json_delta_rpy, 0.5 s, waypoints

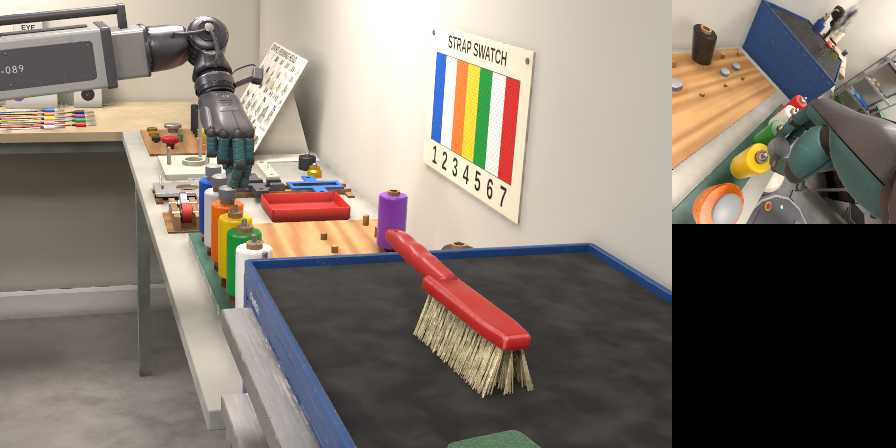R 591 -64 204, -1 -1 -100, 18 -98 1, 21, tips 15 28 122, 23 65 123, 6 63 123, -8 28 65, -17 31 56. Base. Camera 332 -1589 589, 26 92 -28, 96 -26 4

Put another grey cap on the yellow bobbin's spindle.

{"arm": {"position": {"x": 0.5, "y": 0.1, "z": -4.6}, "rotation": {"roll": 0.4, "pitch": 0.2, "yaw": 0.0}, "grip": 0.06, "thumb": {"thumb_x": 1.3, "thumb_y": 19.6, "thumb_z": -6.9}, "index": {"index_x": -0.6, "index_y": -9.2, "index_z": -2.3}, "middle": {"middle_x": -0.7, "middle_y": -10.5, "middle_z": -4.8}, "ring": {"ring_x": -0.1, "ring_y": 0.0, "ring_z": -1.5}, "little": {"little_x": 0.4, "little_y": 0.0, "little_z": 0.7}}}
